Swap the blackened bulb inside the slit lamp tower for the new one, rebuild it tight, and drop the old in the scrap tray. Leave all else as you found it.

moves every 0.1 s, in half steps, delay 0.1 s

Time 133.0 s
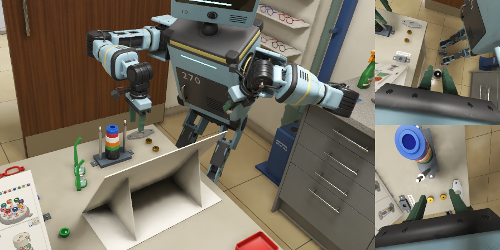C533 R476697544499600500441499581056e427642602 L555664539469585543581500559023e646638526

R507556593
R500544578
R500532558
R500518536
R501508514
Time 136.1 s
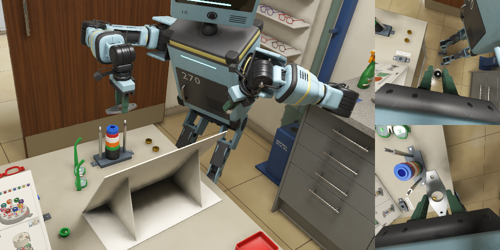C533 R456676545500600500441500581043e421632612 L555663539469585543581500559023e646637526

R479452433
R502486420
R516518425
R520536444
R515542467
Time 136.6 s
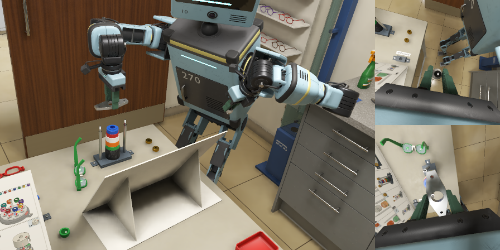C533 R454669528500600501441499581043e431629600 L555664539469585543581500559023e646637526

R508540485
R503534494
R502530498
R500520500
R500512502
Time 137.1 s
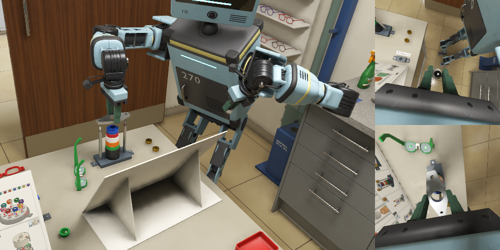C533 R456679523500600501441499581043e434634597 L555664539469585543581500559023e646637526

R500506500
R500504500
hold
hold
hold
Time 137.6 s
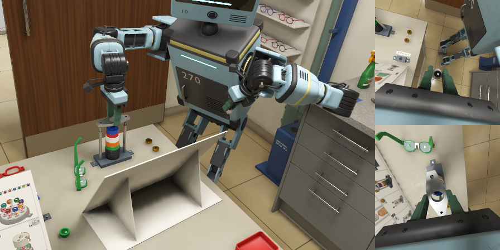C533 R456681523500600501441499581043e434635597 L555664539469585543581500559023e646637526

R500500500
R498504500
R496508500
R498510500
R500510500498500500500
R502510498
R502510498
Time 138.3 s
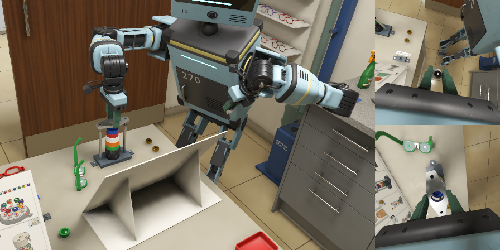C533 R455683523500600500441500581043e433637597 L555664539469585543581500559023e646637526

R502510498
R502508498
R500504500
R500504502
R498504502
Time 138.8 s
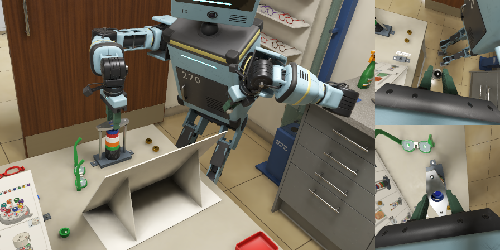C533 R455684523500600500441500580043e433637597 L555664539469585543581500559023e646637526

R498508502
R500512500
R500516500
R500520500
R500518500
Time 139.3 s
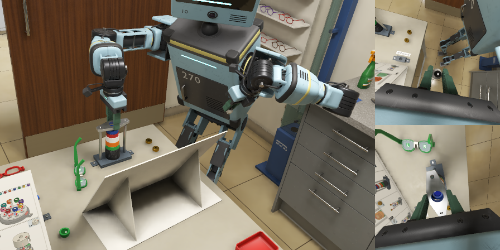C533 R455685523501600500441500580044e432638597 L555664539469585543581500559023e646637526

R500500500500500500500
hold
hold
hold
hold
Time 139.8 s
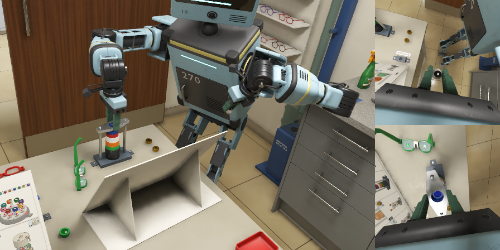C533 R455686523500600500440501580043e432638597 L555664539469585543581500559023e646637526

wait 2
R502496502500502500500
R504494502
R504494504
R504494502502502500500
R504496504
R506498505
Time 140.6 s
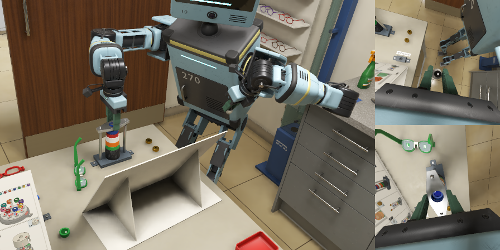C533 R455685523500600500441500580043e432638597 L555664539469585543581500559023e646637526

R506500505
R504500504
R502502502
hold
R502506502
R502510502
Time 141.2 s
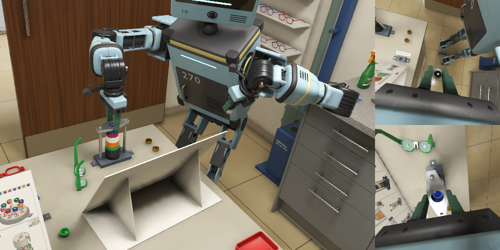C533 R455685523500600500441500580043e432638597 L555664539469585543581500559023e646637526

R504512504
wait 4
R504506502
R504502504
R504498504
R506496505
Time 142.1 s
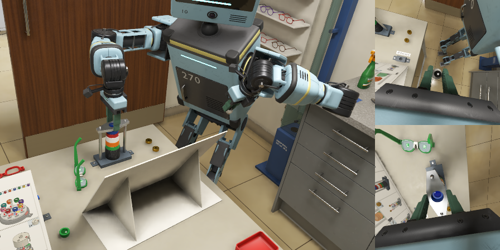C533 R455686523499600500441500580043e432638597 L555664539469585543581500559023e646637526

R506498505
R507500507
R506502505
hold
R504502502
R504504502
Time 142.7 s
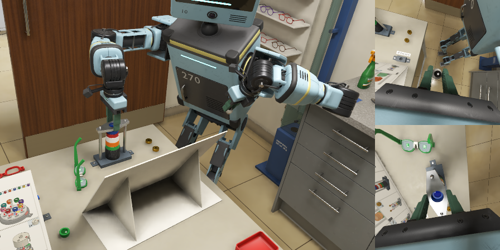C533 R455686523499600500441500580043e432638597 L555664539469585543581500559023e646637526

R502504500
R504506502
R504508502
hold
hold
R500500500500500500500
hold
hold
hold
R500500500500500500513
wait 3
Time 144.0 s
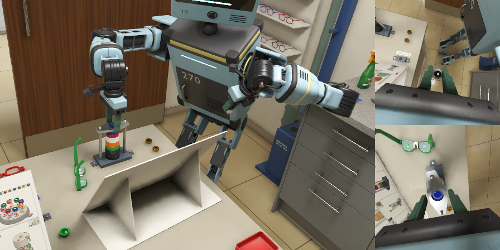C533 R455686523499600500441500580056e432638597 L555664539469585543581500559023e646637526

R500496500500496500500
R502480502500484498500
R510460505500470498500
R525448513500462500500
R546452521500462500484
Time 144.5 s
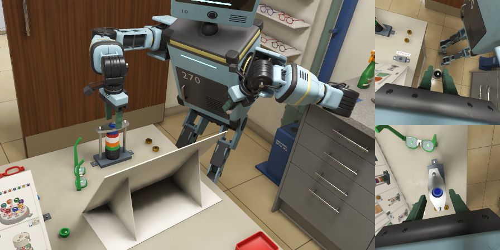C533 R456682524500600500431500573056e433636597 L555664539469585543581500559023e646637526

R575474534500462500500
R596500546502462500500
R603512551502462500500
R604520549500462500500
R594540544500462498500
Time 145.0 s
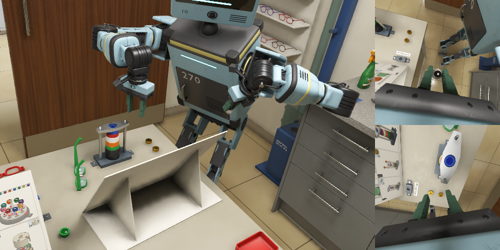C533 R477676534499600500410500543040e434634597 L555664539469585543581500559023e646637526

R579564536502462498500
R548590523502462498500e507544487
R519602510500462500500e501550494
R506596503500462500500e498550498
R502576500500464498500e498540500
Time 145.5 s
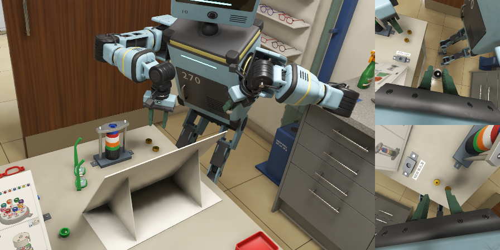C533 R494696542500600500400500508040e436643593 L555664539469585543581500559023e646637526

R500558500500470498500
R500536500500480500500
R500520500500490500500
R500508500500496500500
hold
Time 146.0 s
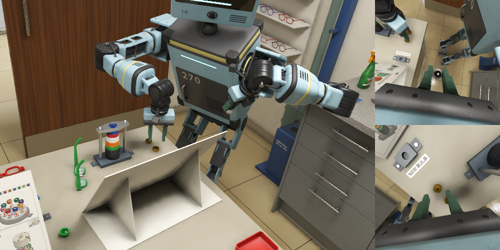C533 R495709542500600500401500484040e436651593 L555664539469585543581500559023e646637526

hold
R500502500
R500522500
R500544500
R500550500
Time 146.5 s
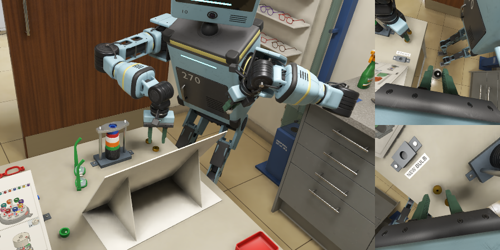C533 R495715542500600501401500484040e436654593 L555664539469585543581500559023e646637526

R500542500498500500500
R500526500
R498510500
R500504500
hold
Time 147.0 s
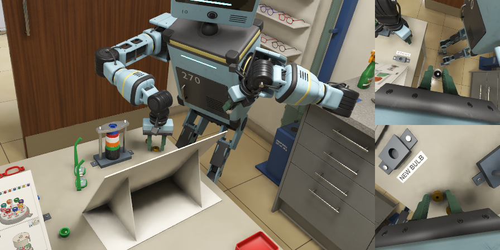C533 R494721542500600500401500484040e437657593 L555664539469585543581500559023e646637526

hold
R500500500500500500472
hold
hold
hold
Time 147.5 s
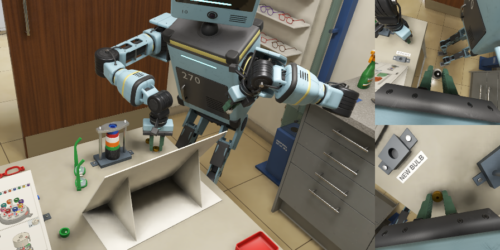C533 R495721542500600500401500484025e437657593 L555664539469585543581500559023e646637526

R500496500
R500478500500504500500
R500456500500506500500
R500432500500506500500
R500414500500506500500
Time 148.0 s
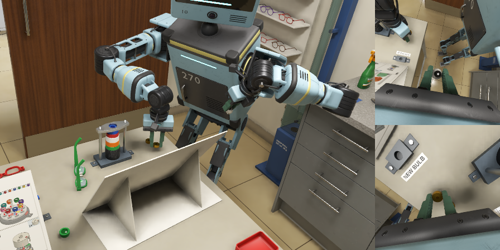C533 R495714542500600500401500487024e436655593 L555664539469585543581500559023e646637526

R500400500500508500500
R498392500500508500500
R494390497500506500500
R487392493502506500500
R466400482502508500500
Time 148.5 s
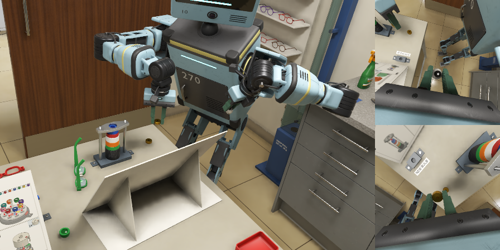C533 R493683541500600500400500494024e436638594 L555664539469585543581500559023e646637526

R445416470500508500500
R424442460500506500500e492466515
R408466454500506500500
R401484450500508500500
R403494448498508500500
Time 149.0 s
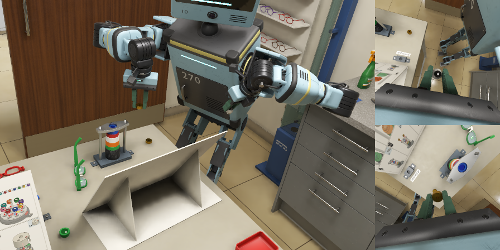C533 R474669532501600500400501500024e435631597 L555664539469585543581500559023e646637526

R403498448498506500500
R405498450500506502500
R418502455500508502500
R433508463498508502500
R458520476498506502500
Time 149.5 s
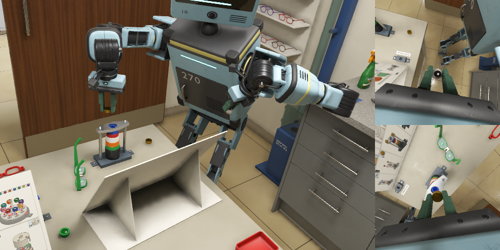C533 R450668519501600500400501508024e438631594 L555664539469585543581500559023e646637526

R481528488
R494522495
R498510498500502500500
hold
hold
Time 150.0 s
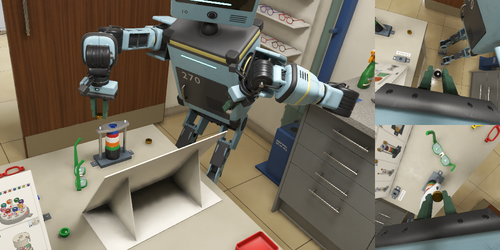C533 R445673516500600500401500510024e440633592 L555664539469585543581500559023e646637526

hold
R500518500
R500534500
R498538500
R500530500
R500526500
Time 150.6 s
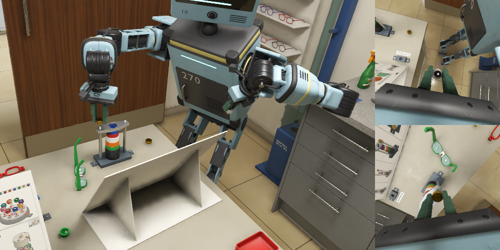C533 R445679516500600500401500510024e438637593 L555664539469585543581500559023e646637526

R500520500
hold
R500502500
hold
hold
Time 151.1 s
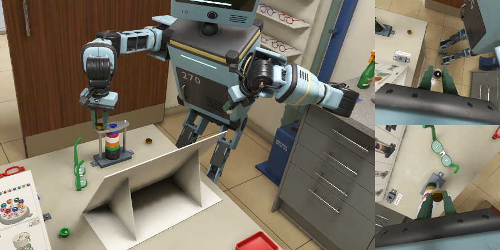C533 R445683516500600500401500510024e438638593 L555664539469585543581500559023e646637526

R500500500502548500500
R500502500502598502500
R500502500502618502500
R498502500502618502500
R498502500502616502500
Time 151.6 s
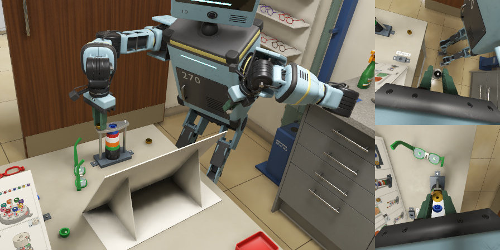C533 R445683516500600500438500579024e438638593 L555664539469585543581500559023e646637526

R498502500502618502500
R500502500502618502500
R500502500502618502500
R500502500502616502500
R500502500504616502500
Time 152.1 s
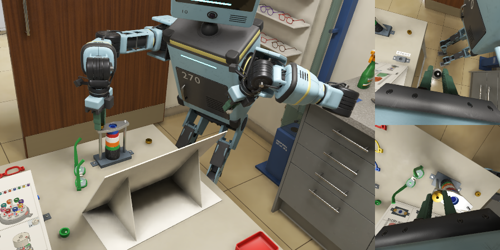C533 R445683516500600499533501595024e437638593 L555664539469585543581500559023e646637526

R500502500504618500500
R500502500502616500500
R500502500502618500500e502490502
R500502500502618500500
R500502500502618500500
